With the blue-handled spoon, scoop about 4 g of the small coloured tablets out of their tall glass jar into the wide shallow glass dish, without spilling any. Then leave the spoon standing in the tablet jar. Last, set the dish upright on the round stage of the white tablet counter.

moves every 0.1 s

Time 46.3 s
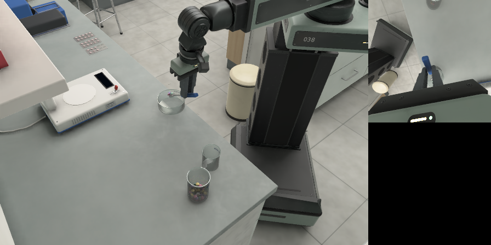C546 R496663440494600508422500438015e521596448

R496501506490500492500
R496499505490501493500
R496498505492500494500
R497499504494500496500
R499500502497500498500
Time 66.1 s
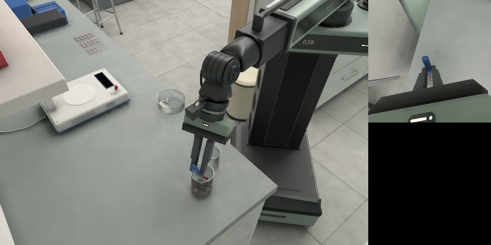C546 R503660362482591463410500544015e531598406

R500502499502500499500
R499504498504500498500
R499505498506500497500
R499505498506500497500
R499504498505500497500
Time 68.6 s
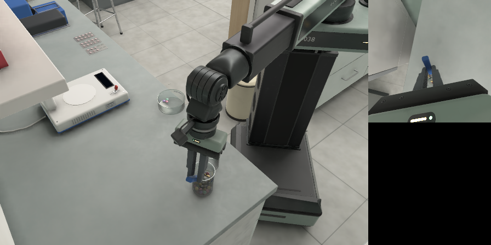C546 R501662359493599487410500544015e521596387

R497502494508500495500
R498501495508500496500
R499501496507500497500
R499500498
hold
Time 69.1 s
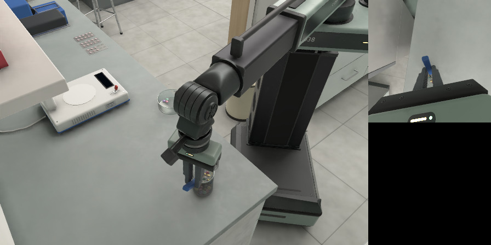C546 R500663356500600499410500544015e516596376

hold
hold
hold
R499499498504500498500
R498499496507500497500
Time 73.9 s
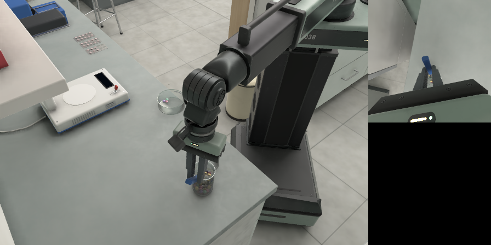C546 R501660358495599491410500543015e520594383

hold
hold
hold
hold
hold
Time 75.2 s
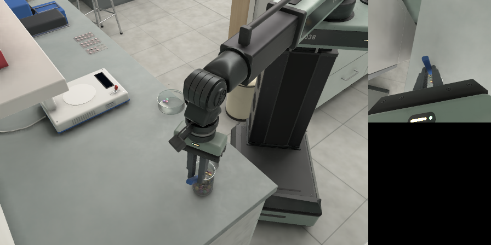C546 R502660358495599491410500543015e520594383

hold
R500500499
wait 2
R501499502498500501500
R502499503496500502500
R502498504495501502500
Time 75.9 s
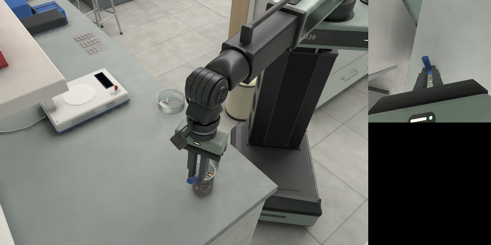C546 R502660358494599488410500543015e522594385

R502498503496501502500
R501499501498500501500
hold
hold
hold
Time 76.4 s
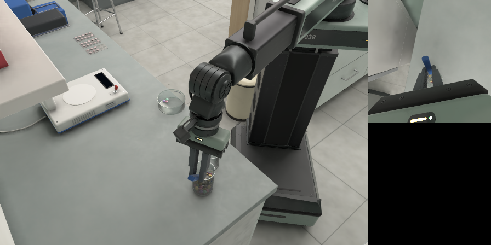C546 R502660358492598484410500544015e523594388

R498501498503500498500
R496502496507500497500
R495503494508499496500
R495502495508499496500
R495501496508500496500
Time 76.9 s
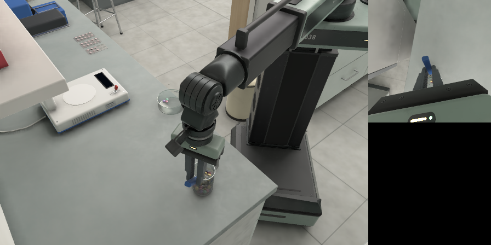C546 R501661356498600495410500543015e518594379

R495500496508500496500
R496500496508500496500
R497499496508500496500
R497498496508500496500
R497497496508500497500
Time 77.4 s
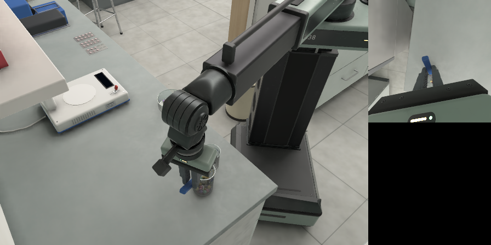C546 R498660354505599511410500543015e510594367

R498497497507500497500
R500497498505500498500
R500498499
hold
hold
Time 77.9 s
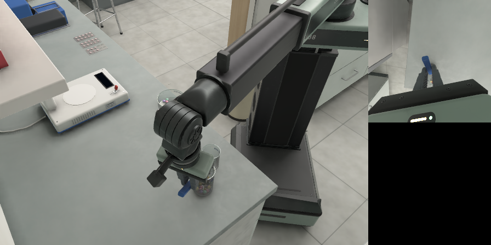C546 R498659353508598518410499543015e508593361

hold
hold
hold
hold
hold
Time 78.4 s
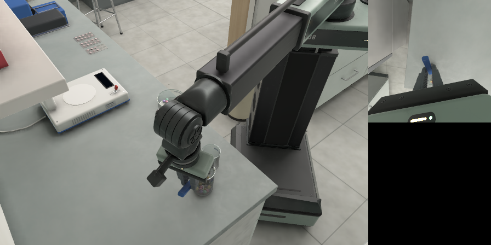C546 R498659353508598518410499543015e508594361

R499499498502500499500
R499498496503500498500
R498498495504500497500
R498497495505500497500
R499497496505500498500
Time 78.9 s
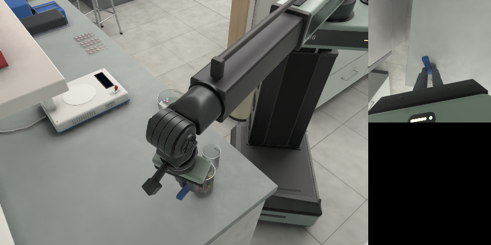C546 R497658351512596524410500543015e504594355

R500497497503500498500
R500498498
hold
hold
hold
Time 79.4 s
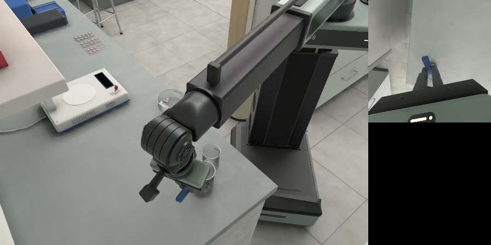C546 R497658350513595527410501543015e503594353

hold
R500495501e500495500
R500488501e500489500
R500485500e500486499
R500489500e500489499
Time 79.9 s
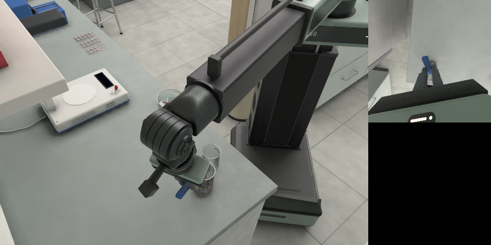C546 R497654350513596526410501543015e503590353

hold
hold
hold
hold
R498501502499503502500
R497503504496507503500
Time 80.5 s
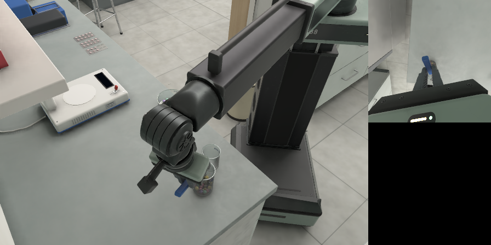C546 R497653351512596525411500546015e503589354

R496504507493510504500
R495505509492512506500
R495504510492514507500
R495503510492514507500
R496502511492514507500
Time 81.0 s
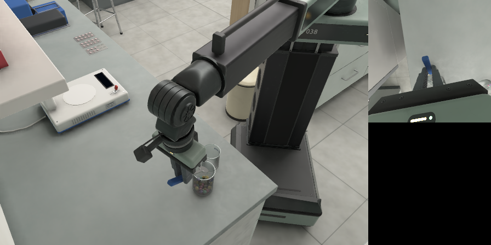C546 R494655356505600508425499566015e506589368

R497501511492514507500
R498500511493514507500
R499499511494515507500
R500499511495515508500
R500498511495514508500
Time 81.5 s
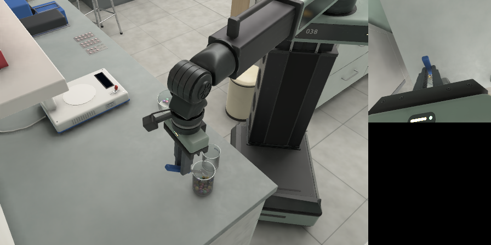C546 R493655362492600496447499585015e514589383

R501497510495514509500
R502496510496515509500
R504495509497515509500
R504495508497514509500
R504494508497514509500
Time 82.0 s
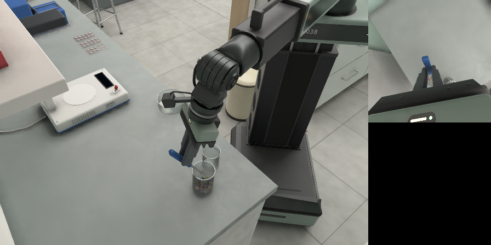C546 R495653367473596493473499596015e527589391

R504493508498515509500
R505492507499515509500
R506492506499515509500
R506491506500515510500
R506491505500514510500
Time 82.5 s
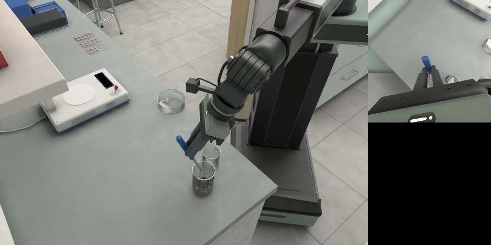C546 R498649371456590502502499600015e540589391

R505490504500514510500
R505489504501515509500
R506488504502515509500
R506488502502515509500
R505489501502512507500
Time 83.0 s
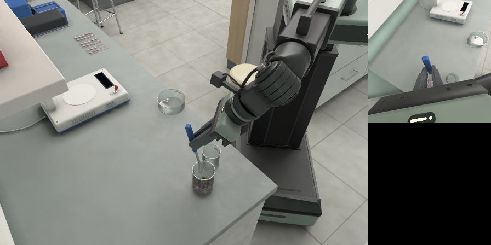C546 R501643372444581517529500596015e550589384

R503492501502508505500
R501496500501504503500
hold
R500500500
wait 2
R500505500e499504500
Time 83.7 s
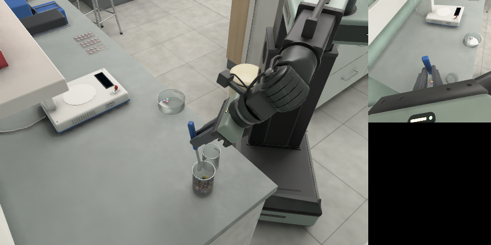C546 R501641373442578521534500594015e552589380

R500512500e499512500
R500520500e499518500
R500526500e497522500
R500530500e495522501
R500527500e497522500
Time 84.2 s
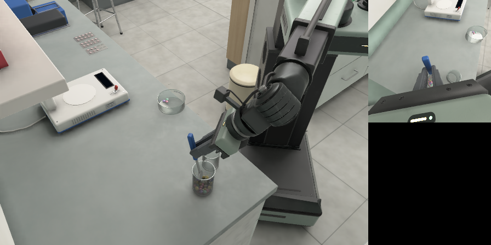C546 R501653373443580521534500594015e551599381

R500525500e499522500
R500524500501500502500e500522500
R500521500e502522499
R500513500e503516499
hold
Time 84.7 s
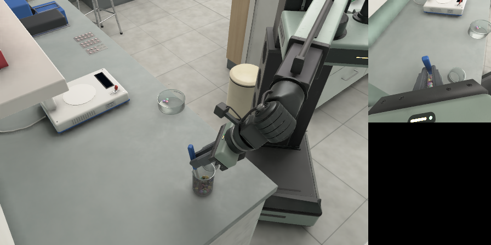C546 R501663373442578522534500594015e552610380

hold
hold
hold
hold
R500499500
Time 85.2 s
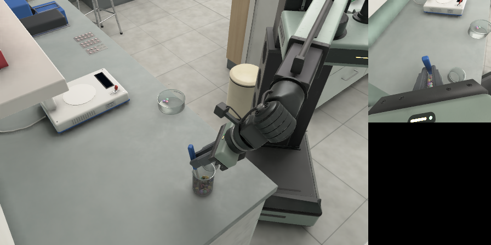C546 R501663373442578522534500594015e552610380

R500497500
R500496500
hold
hold
hold
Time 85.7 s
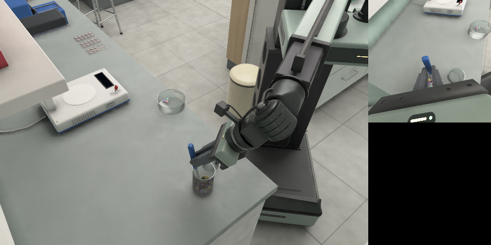C546 R501662373442579521534500594015e552609380

hold
hold
R502502500499500499500
R503504500498500498500
R502503500499500498500
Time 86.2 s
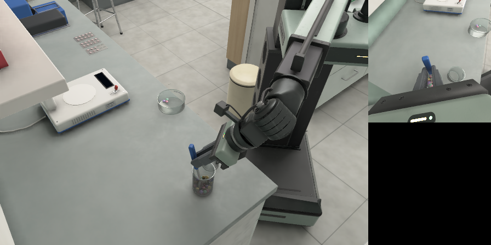C546 R502663373443580520534500594015e552609381

R501501500
hold
hold
hold
R500499500
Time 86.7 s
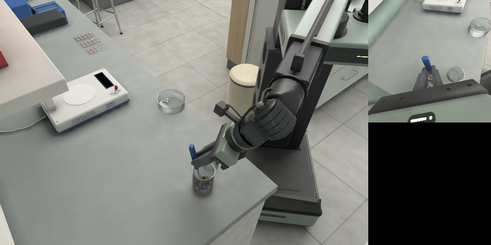C546 R502663373444580520534500594015e552609381

R500497500
R500497500
hold
hold
hold
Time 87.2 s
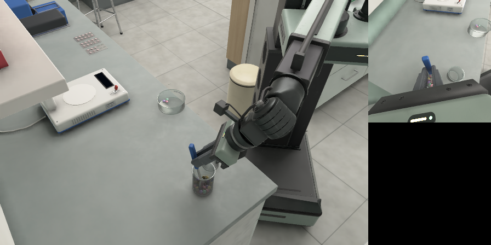C546 R502662373444580520534500594015e551608381

hold
R501501500500500499500
R501502500499500498500
R500502500499500498500
hold
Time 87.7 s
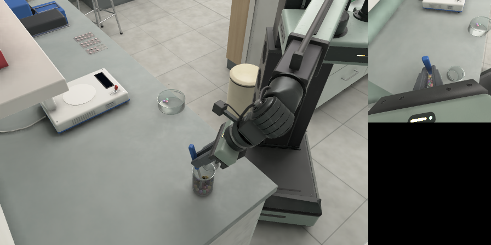C546 R502663373445581520534500594015e551608381

hold
hold
hold
R500498499
R500496499
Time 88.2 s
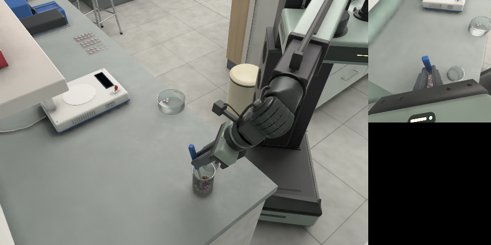C546 R502662372446582520534500594015e551608381

R500496500
hold
hold
hold
hold
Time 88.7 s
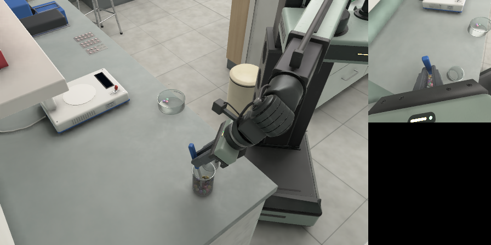C546 R502662373446582520534500594015e550607381

hold
R500502501500500499500
R500504501499500497500
R500504500499500497500
R500503500499500498500
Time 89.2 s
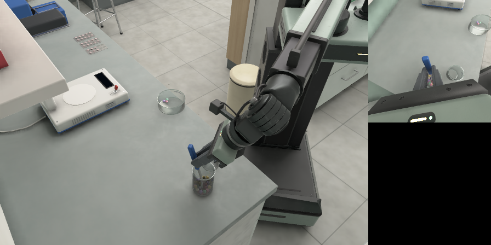C546 R502663373448584519534500594015e549607382

hold
R500501501500500499500
hold
hold
hold
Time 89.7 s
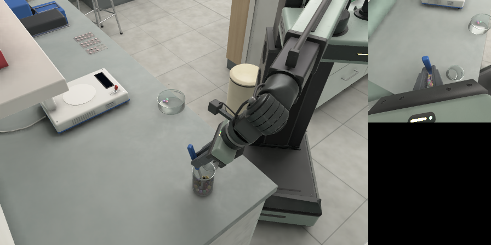C546 R502663373449584519534500594015e548607382

R500499500
R500498500
R500498500
hold
hold
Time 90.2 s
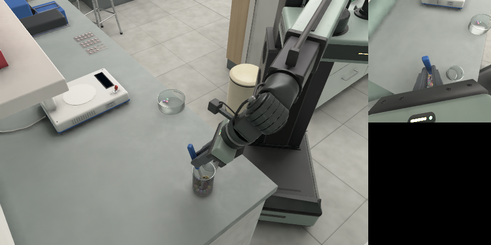C546 R502663373449584519534500594015e548606382

hold
hold
R501500499499500499500
R502501498
R502501498499500499500
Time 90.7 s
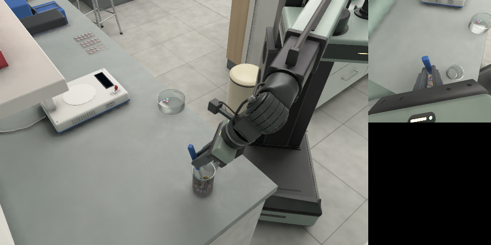C546 R503663372450585518534500594015e548606382

R501501499
hold
hold
hold
R500498500
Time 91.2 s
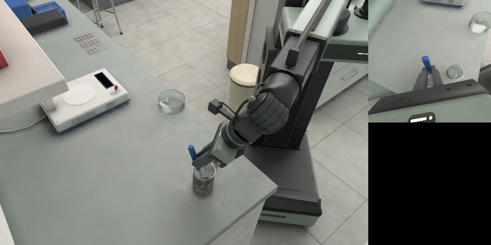C546 R503663372450585518534500594015e548606382

R500496500
hold
R500499500
hold
hold
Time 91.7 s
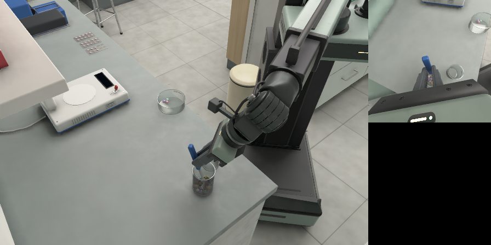C546 R503662372450585518534500594015e548605382

hold
hold
R499501500500500498500
R499503501500500497500
R499503501499500497500
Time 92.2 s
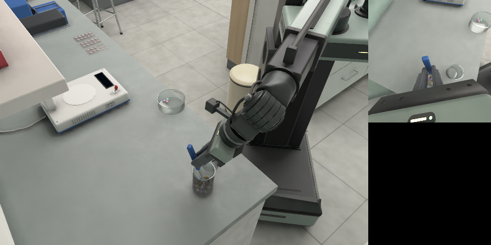C546 R502663373452586518534500594015e547605382

R499503501499500498500
hold
R500501500500500499500
hold
hold
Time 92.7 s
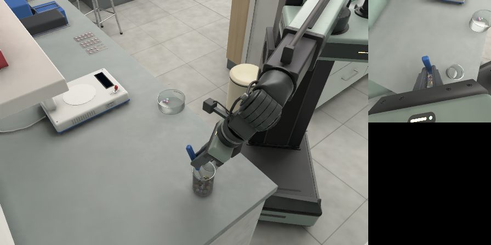C546 R502664373454587517534500594015e545605383

hold
R500498499
R500496499
hold
hold
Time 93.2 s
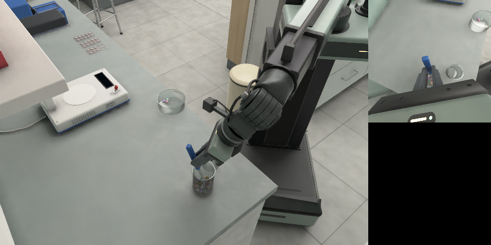C546 R502663373454587517534500594015e545604383

hold
hold
hold
R500501501499500499500
R500503501499500497500
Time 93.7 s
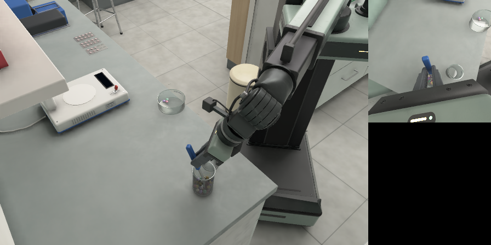C546 R502663373455588516534500594015e545604383

R501504500499500497500
R500503500499500497500
R500502500
hold
hold
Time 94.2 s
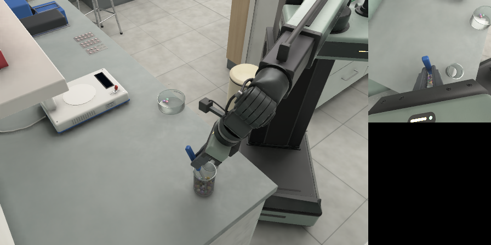C546 R502664373458590516534500594015e543604384

hold
R500499500
R500498500
R500497500
hold
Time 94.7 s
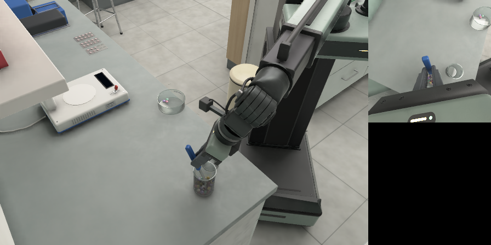C546 R502663373458589516534500594015e543603384

hold
hold
hold
hold
R500503500498500498500
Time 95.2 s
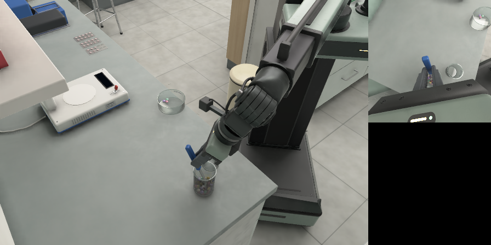C546 R502663373458590515534500594015e543603384

R501505499497500496500
hold
R501501499500500499500
hold
hold
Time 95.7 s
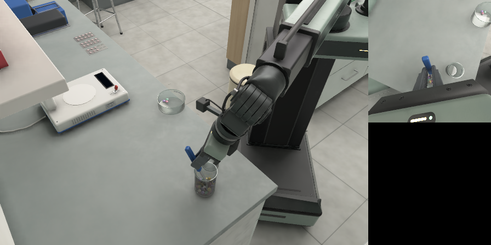C546 R502664373461591514534500594015e541603384

hold
R500498500
R500492500e499492500
R500487500e499487500
R500488500e499488500
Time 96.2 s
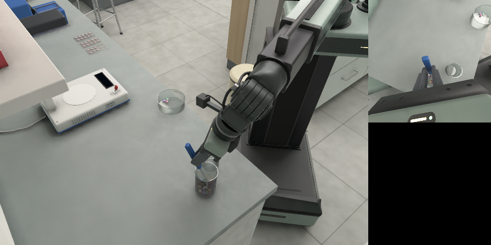C546 R502661372462591514534500594015e541600384

R500494500e499494500
hold
hold
hold
hold
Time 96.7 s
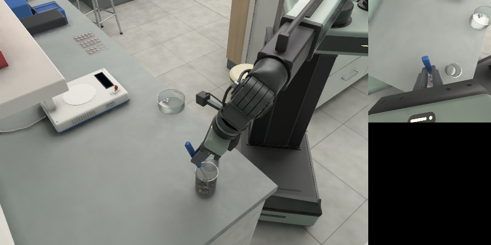C546 R502660372462591514534500594015e541599384

R500500500500500499500
R499502500499500497500
R498504501499500496500
R497504501498500495500
R497505501498500494500
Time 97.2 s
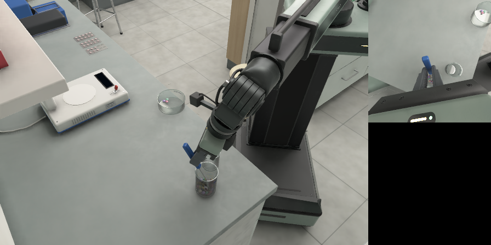C546 R501662373468594512534500594015e538599385

R498504501498500494500
R498503501498500495500
hold
hold
hold
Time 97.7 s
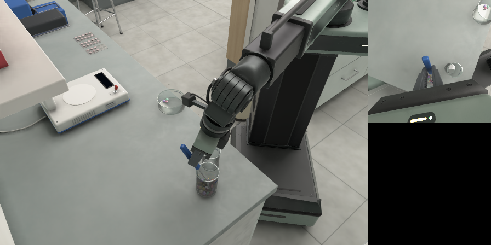C546 R501663373473596510534500594015e533598387

hold
hold
hold
hold
hold
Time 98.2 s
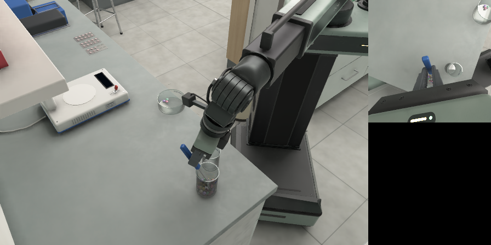C546 R501663373473596510534500594015e533598387

hold
hold
hold
hold
hold
